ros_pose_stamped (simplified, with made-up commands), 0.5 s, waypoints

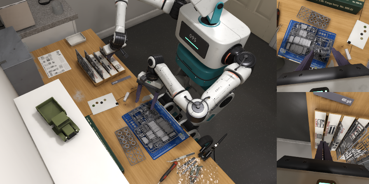R 432 -374 83, 4 -50 -86, 100 8 0, 3. L 428 39 79, 28 15 -95, 50 -86 1, 79. Base. Camera 856 643 1127, -33 -52 -79, -86 51 2
right_pose: {position: {x: 0.4320, y: -0.3735, z: 0.0825}, orientation: {x: 0.654, y: 0.710, z: -0.176, w: 0.193}}
right_gripper: {position: 0.0033}
left_pose: {position: {x: 0.4282, y: 0.0394, z: 0.0785}, orientation: {x: -0.953, y: -0.258, z: -0.156, w: 0.035}}
left_gripper: {position: 0.0792}
base: {forward: 0.0000, left: 0.0000, turn_left: 0.000}

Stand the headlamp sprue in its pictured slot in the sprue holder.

right_pose: {position: {x: 0.4320, y: -0.3735, z: 0.0765}, orientation: {x: 0.655, y: 0.709, z: -0.175, w: 0.192}}
right_gripper: {position: 0.0003}
left_pose: {position: {x: 0.4282, y: 0.0394, z: 0.0705}, orientation: {x: -0.953, y: -0.258, z: -0.156, w: 0.034}}
base: {forward: -0.0007, left: 0.0000, turn_left: 0.000}
